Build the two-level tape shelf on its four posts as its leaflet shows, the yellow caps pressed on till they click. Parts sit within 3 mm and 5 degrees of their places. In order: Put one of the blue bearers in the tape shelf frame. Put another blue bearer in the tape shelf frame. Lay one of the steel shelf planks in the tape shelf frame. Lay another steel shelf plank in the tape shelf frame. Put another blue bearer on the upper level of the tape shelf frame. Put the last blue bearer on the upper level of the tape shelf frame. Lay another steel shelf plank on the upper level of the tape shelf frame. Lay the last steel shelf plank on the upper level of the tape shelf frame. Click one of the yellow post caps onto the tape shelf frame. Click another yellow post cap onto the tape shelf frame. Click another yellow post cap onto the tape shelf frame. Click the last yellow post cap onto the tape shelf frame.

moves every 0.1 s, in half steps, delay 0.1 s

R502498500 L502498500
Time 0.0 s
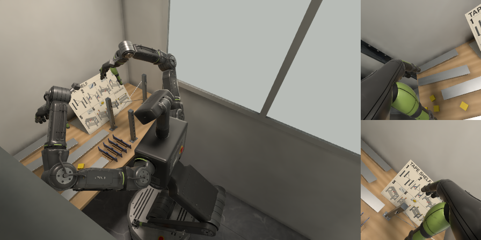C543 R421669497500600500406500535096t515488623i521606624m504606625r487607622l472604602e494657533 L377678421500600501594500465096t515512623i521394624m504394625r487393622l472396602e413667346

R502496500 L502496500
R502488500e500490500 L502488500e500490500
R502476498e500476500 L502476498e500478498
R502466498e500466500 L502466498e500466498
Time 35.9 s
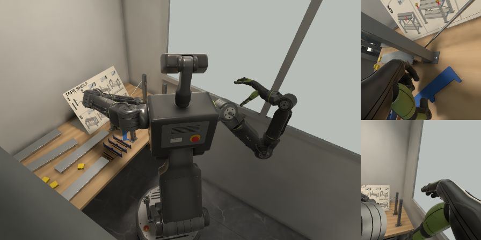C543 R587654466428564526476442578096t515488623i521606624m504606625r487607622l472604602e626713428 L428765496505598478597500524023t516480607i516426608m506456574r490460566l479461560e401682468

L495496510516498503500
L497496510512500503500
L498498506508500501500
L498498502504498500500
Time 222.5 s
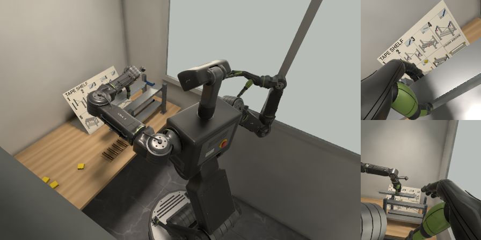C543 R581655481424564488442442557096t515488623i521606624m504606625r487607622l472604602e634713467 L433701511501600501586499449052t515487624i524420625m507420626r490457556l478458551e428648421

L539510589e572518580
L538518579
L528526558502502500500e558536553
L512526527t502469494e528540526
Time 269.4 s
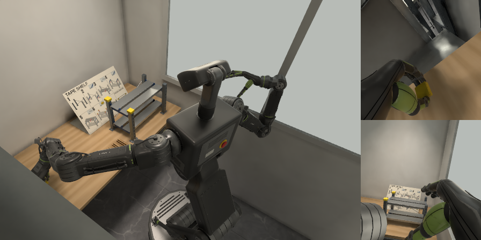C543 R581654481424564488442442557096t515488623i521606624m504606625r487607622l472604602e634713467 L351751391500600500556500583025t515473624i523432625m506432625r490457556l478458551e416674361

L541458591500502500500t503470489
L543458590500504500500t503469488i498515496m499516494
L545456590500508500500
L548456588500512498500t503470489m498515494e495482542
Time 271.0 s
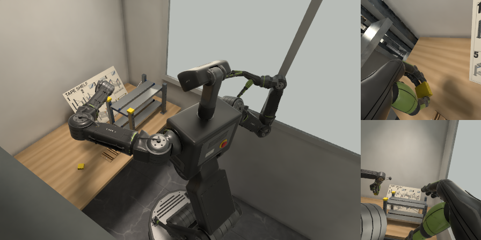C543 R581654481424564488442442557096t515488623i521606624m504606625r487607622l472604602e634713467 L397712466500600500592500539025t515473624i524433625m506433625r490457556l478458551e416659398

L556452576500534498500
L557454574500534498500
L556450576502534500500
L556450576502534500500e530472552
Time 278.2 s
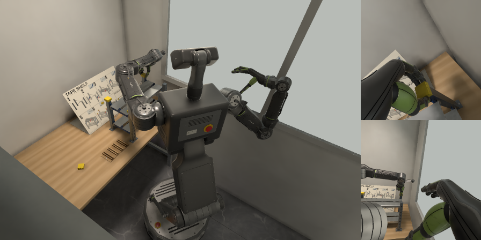C543 R590654493424564512462442572096t515488623i521606624m504606625r487607622l472604602e636713463 L453706576496600504584505447025t515472624i523433625m507433625r490457556l478458551e440656492

L498492498t504473490i499514496
L498488498
Li499513496m499513494
L500498496500500500500t503474491m499513495
hold
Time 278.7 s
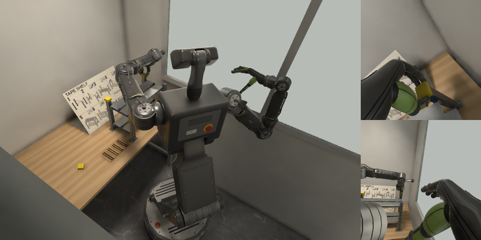C543 R590654493424564512462442572096t515488623i521606624m504606625r487607622l472604602e636713463 L453705576496600503584505446025t515472624i524432625m506432625r490457556l478458551e439655492

hold
L498496498
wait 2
Lt502479493i499511497m499511496
Lt501492498i499504499m500504499
Lt500501500i500499500m500499500
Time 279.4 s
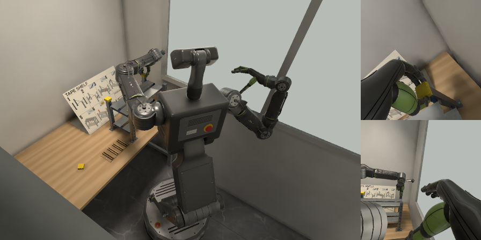C543 R590654493424564512462442572096t515488623i521606624m504606625r487607622l472604602e636713463 L453705576496600503584505446026t515473624i524432625m506432626r490457556l478458551e440656492

Lt500503500i500497500m500497500
Lt500504500i500495500m500495500
Lt500507500i500493500m500494499r500501502l500501501
Li500497500m500496499r500502506l501502505
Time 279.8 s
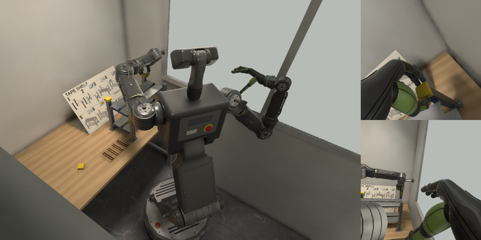C543 R590654493424564512462442572096t515488623i521606624m504606625r487607622l472604602e636713463 L453705576496600503584505446034t515476624i524428625m506428626r490457556l478458551e440656492

Lt500504501r500502504l500501504
Lr500501507l501501503
Lr500501505l501502503
Lt500499500m500500501r500501505l501502503
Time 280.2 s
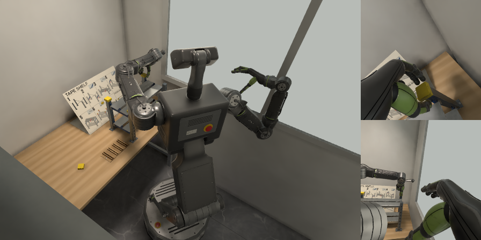C543 R590654493424564512462442572096t515488623i521606624m504606625r487607622l472604602e636713463 L453705576496600503584505446041t515482625i524426625m506425625r490459562l478460555e440656492

Lr500500502
Lr500500501l500500501
Ll500499501
hold
Ll501499501
hold
L498498496
L498498494l500500501
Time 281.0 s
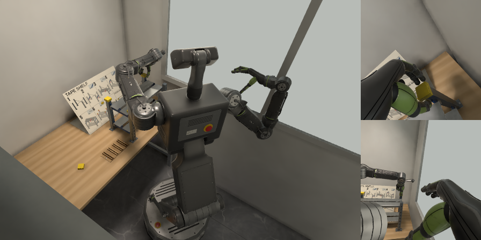C543 R590654493424564512462442572096t515488623i521606624m504606625r487607622l472604602e636713463 L453705576496600503584505446040t515481625i524426625m506425626r490460566l479461559e440656492

hold
hold
hold
L498484498t500503500i500496500m500497500
L496470496
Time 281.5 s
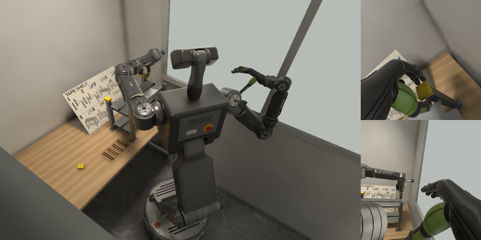C543 R590654493424564512462442572096t515488623i521606624m504606625r487607622l472604602e636713463 L453705575496600503584505446040t515481625i524426625m506425626r490460566l479461560e439656492

L493458489t500503500i500497500
L486454477
L470464452500502500500
L452478424500504500500
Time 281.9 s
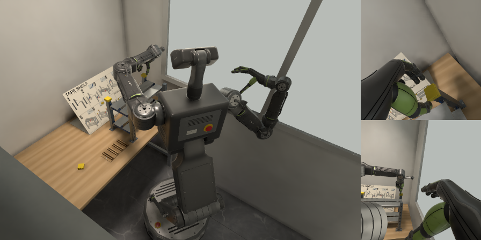C543 R590655493424564512462442572096t515488623i521606624m504606625r487607622l472604602e636713463 L452697573496600503584505446047t515484625i524422625m506422626r490460566l479461560e437652490

L439490409500506500500e409486429
L437494403500506500500
L439498403498506498500
L439496407498508498500
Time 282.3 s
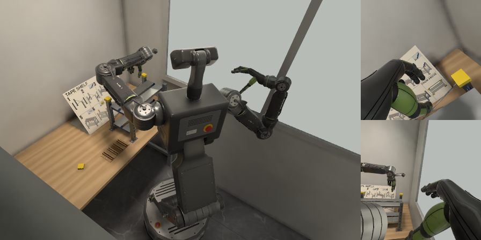C543 R590654493424564512462442572096t515488623i521606624m504606625r487607622l472604602e636713463 L438694553496600504582506443047t515484625i524422625m506422626r490460566l479461560e414649471

L437496409498512500500
L435498409498514500500e442504397
L433498409496514500500e448502388
L433498409496516498500e457506380
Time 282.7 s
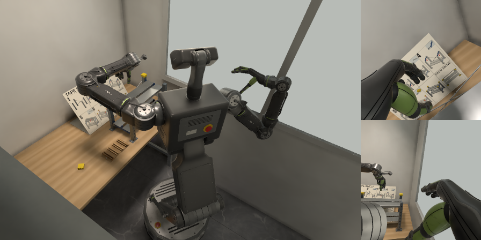C543 R590654493424564512462442572096t515488623i521606624m504606625r487607622l472604602e636713463 L426694536496600504577506437047t515484625i524422625m506422626r490460566l479461560e403650454

L435500411498518498500
L434500413498520500500
L437508411498522500500
L441514409498524498500
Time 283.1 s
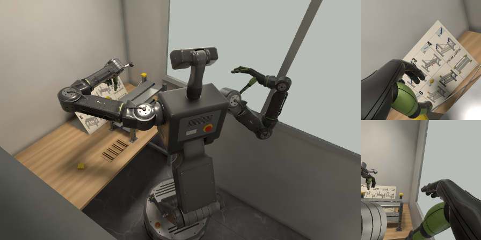C543 R590654493424564512462442572096t515488623i521606624m504606625r487607622l472604602e635713463 L411694516497600503568504426047t515484625i524422625m506422626r490460566l479461560e395654427

L445524408498526498500
L451532410498528500500
L461544411498530500500
L469552411498532500500
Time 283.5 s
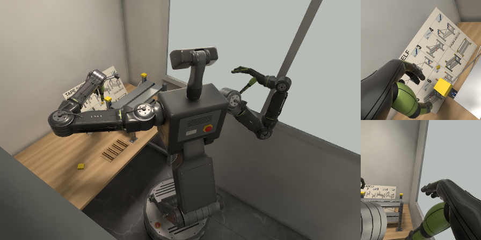C543 R590654493424564512462442572096t515488623i521606624m504606625r487607622l472604602e635713463 L399699496498600503552503415047t515484625i524422625m506422626r490460566l479461560e398660399

L474560416496530500500
L478564418496526498500e548518417
L478566418498522498500
L480566418500520500500
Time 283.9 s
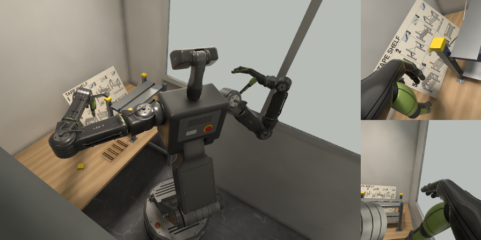C543 R590654492424564512462442572096t515488623i521606624m504606625r487607622l472604602e635713463 L393713477499600501532501405047t515484625i524422625m506422626r490460566l479461560e407664377

L480568416498516500500
L480566418498510500500
L482564418498508500500e543510457
L482566416498506500500
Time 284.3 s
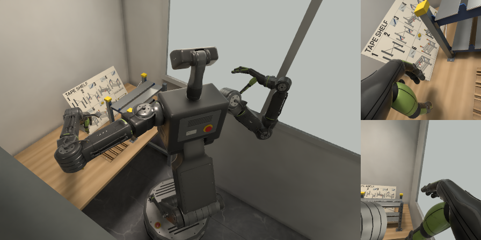C543 R590654492424564512462441572096t515488623i521606624m504606625r487607622l472604602e635713463 L388727458500600501521501402047t515484625i524422625m506422626r490460566l479461560e418665365

L482566418500504500500
L480566418
L480564420e536528477
L482566420498502500500e536540481
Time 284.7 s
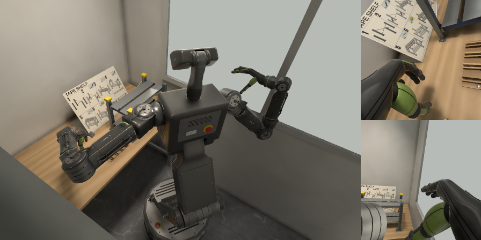C543 R590654492424564512462441572096t515488623i521606624m504606625r487607622l472604602e636713463 L384742439500600502518502402047t515484625i524422625m506422626r490460566l479461560e426668357

L485564433
L490560451
L494548473
L498532494
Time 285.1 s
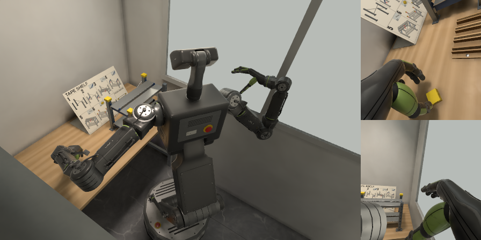C543 R590654492424564512462441572096t515488623i521606624m504606625r487607622l472604602e636713463 L381758423500600501517501401047t515484625i524422625m506422626r490460566l479461560e432678355

L500514502
hold
hold
hold
hold
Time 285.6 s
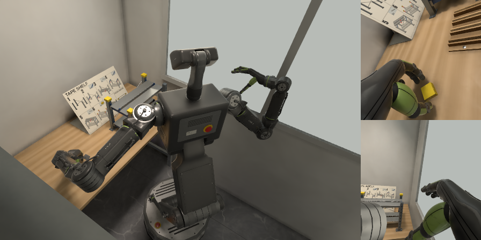C543 R590654492424564512462442572096t515488623i521606624m504606625r487607622l472604602e636713463 L380761423500600501517501401047t515484625i524422625m506422626r490460566l479461560e432679355

L500500504
L501500508500502500500
hold
hold
hold
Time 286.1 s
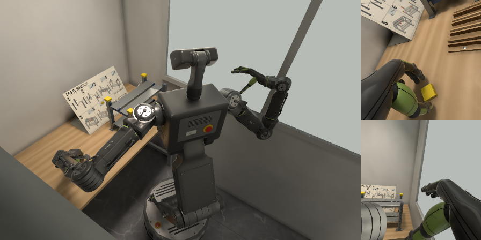C543 R590654492424564512462442572096t515488623i521606624m504606625r487607622l472604602e636713463 L381762424500600501516501401047t515484625i524422625m506422626r490460566l479461560e432679356

L500500500
L500504500
L500508500498498500500
L500510500
L500510500
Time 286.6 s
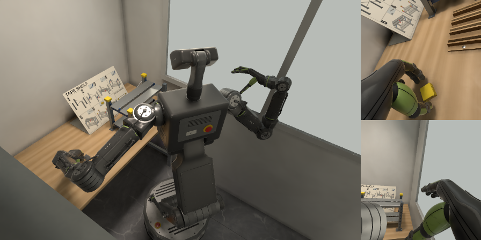C543 R590654492424564512462441572096t515488623i521606624m504606625r487607622l472604602e636713463 L381763424500600501517501401047t515484625i524422625m506422626r490460566l479461560e431679356

L500510502
L502510502
L502510502
L500508502
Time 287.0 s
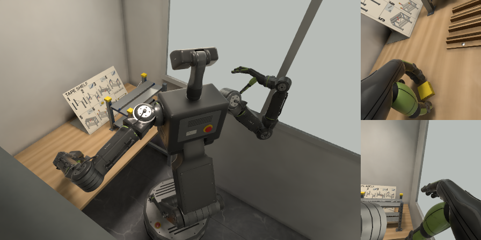C543 R590654492424564512462442572096t515488623i521606624m504606625r487607622l472604602e636713463 L381765423500600500517500401047t515484625i524422625m506422626r490460566l479461560e431680356

L500504502
hold
L500500502
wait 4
L500500500
Lm500499499
hold
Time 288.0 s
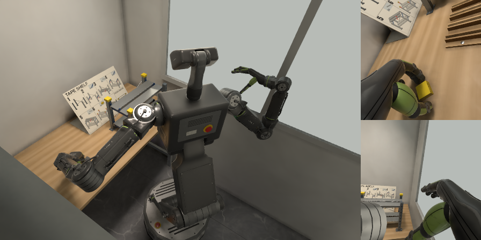C543 R590654492424564512462442572096t515488623i521606624m504606625r487607622l472604602e636713463 L381767423500600500517500401047t515484625i524422625m506422625r490460566l479461560e431681357

hold
L500500502
Lt500490500i500510500m500509501
Lt500488500i500512500m500511501
Lt500488500i500512500m500511501
Lt501488497i499506498m500505498r500500499l500500499
Lt503473491i498512496m499511495r500500497l500500497
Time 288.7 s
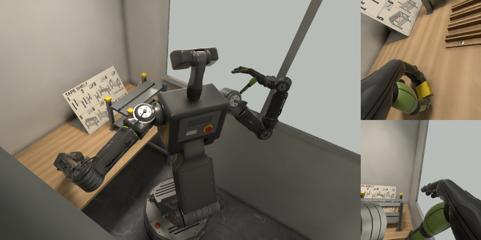C543 R590654492424564512462442572096t515488623i521606624m504606625r487607622l472604602e636713463 L381767423500600500517500401029t515475625i524432626m506431626r490460566l479461560e431681357

Lt505461482i497519493m499518491l501500497
L500496502i497520493r500500497
L500490502t504462483i497521493m500519492r500500497l501499497
L500480502t504463483
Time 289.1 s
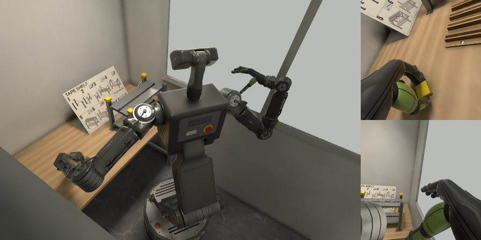C543 R590654492424564512462442572096t515488623i521606624m504606625r487607622l472604602e636713463 L381766423500600500517500401025t515471624i523432625m506432624r490460563l479461557e431681357

L500466502t504464483r500500497
L500462502t504465485i498520494m499518493r500499497l500500498
L500470502500500500500t503467486i498519494m498517493l500500498
L500480504t503469487i498518494m498516494r500499497l500499498
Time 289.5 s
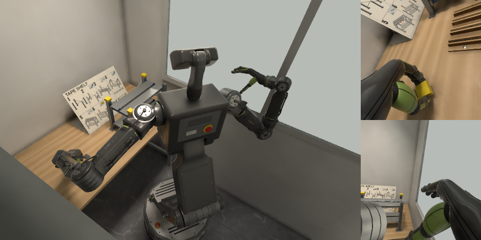C543 R590654492424564512462442572096t515488623i521606624m504606625r487607622l472604602e636713463 L381760423500600500517500401025t515472624i523432625m507432625r490460560l479460554e432678355

Lt503470488m499515494l500499498
Lt503472489i499517495m500515495r500499498
Li499516495l500499499
Lm500514495r500499499
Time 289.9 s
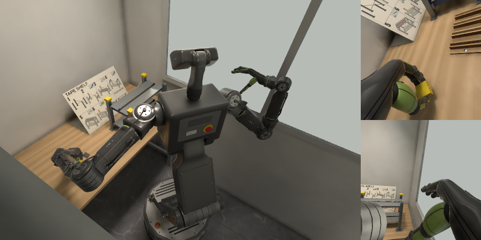C543 R590654492424564512462442572096t515488623i521606624m504606625r487607622l472604602e636713463 L381758423500600500517500401025t515472624i523432625m506432625r490459557l478459552e432677355

L502494504t502474491i498515496r500498499
L505486508500502500500t502475491i498514496m499513495
L514474521500508500500m499513495
L525460540500514500500t502476491i498513496
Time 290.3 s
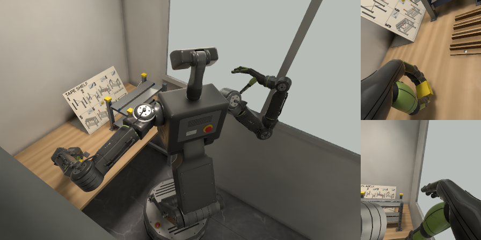C543 R590654492424564512462442572096t515488623i521606624m504606625r487607622l472604602e636713463 L381757424500600501516501401025t515472624i524433625m507432625r490457556l478458551e432676355

L536448557500518500500
L543440569500522500500t503474491i498514496
L545438574500524500500t503471489i498516495m499515494
L547438574500524500500t504469488e475486516
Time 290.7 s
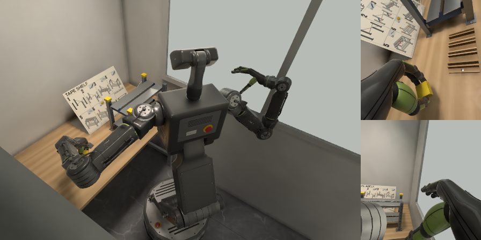C543 R590654492424564512462442572096t515488623i521606624m504606625r487607622l472604602e636713463 L389746435499600501503501400025t514472624i524433625m506432625r490457556l478458551e429671356

L547438574500524500500i497516495e470490522
L547436574500522500500e466490527
L549436572500520500500e466490527
L549436572500518500500e461494537
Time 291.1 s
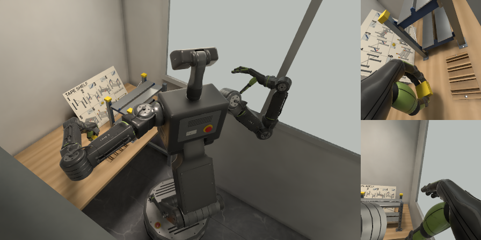C543 R590654492424564512462441572096t515488623i521606624m504606625r487607622l472604602e636713463 L400731453499600501483500401025t514472624i523433625m505432625r490457556l478458551e420667363

L551438572500514500500e459496543
L553436570500512500500
L553438568500510500500
L555440568500506500500
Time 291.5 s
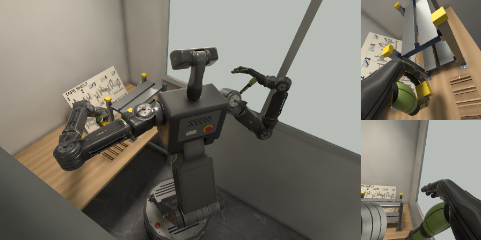C543 R590654493424564512462442572096t515488623i521606624m504606625r487607622l472604602e636713463 L411718466498600500473500404025t514472624i523433625m505432625r490457556l478458551e413666370

L559444571500504500500
L563452573500506498500
L565462575500506498500
L568468577502506500500
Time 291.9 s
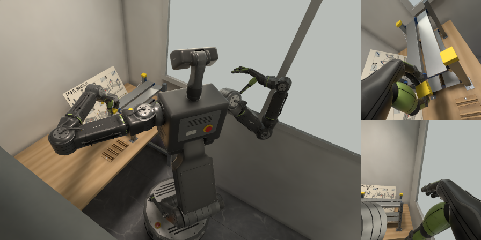C543 R590654493424564512462442572096t515488623i521606624m504606625r487607622l472604602e636713463 L426705483499600500468500405025t514472624i523433625m505432625r490457556l478458551e400662391

L568474577502506500500
L568480579500506500500e477472617
L568486579500508500500e485468615
L570490580502508500500
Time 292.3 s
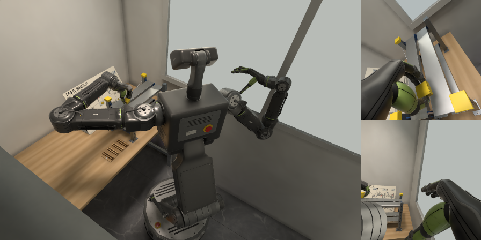C543 R590654493424564512462442572096t515488623i521606624m504606625r487607622l472604602e636713463 L439700498498600500464499407025t514472624i523433625m505432625r490457556l478458551e395658410

L570494578502506500500
L572496578502508500500
L570496578502508500500
L570496578500508500500e534482609
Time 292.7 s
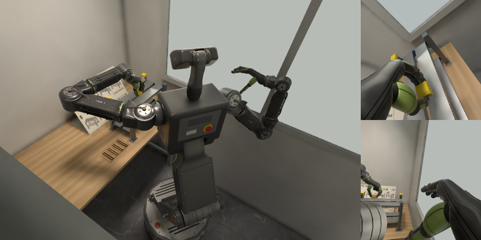C543 R590654493424564512462442572096t515488623i521606624m504606625r487607622l472604602e636713463 L455699516498600500459499409025t514472624i523433625m505432625r490457556l478458551e397653436

L570496578500506500500
L570494578502506500500
L570492578502506500500
L571490574502506498500e558488583
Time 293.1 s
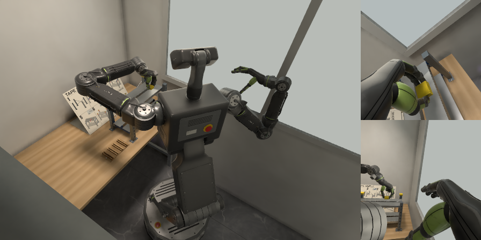C543 R590654493424564512462442572096t515488623i521606624m504606625r487607622l472604602e636713463 L471698534498600500454499411025t514472624i523433625m505432625r490457556l478458551e406650459

L569490571502506498500e562490577
L561494565
L549504548502502500500
L522516524t503469488i499517495
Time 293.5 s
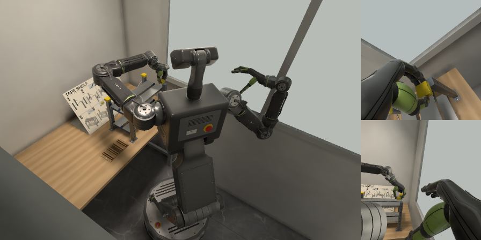C543 R590654493424564512462442572096t515488623i521606624m504606625r487607622l472604602e636713463 L487697550498600500450499413025t514472624i523433625m505432625r490457556l478458551e419649477

L504518504
L496510496
L496502496
Lt503471489i497515495
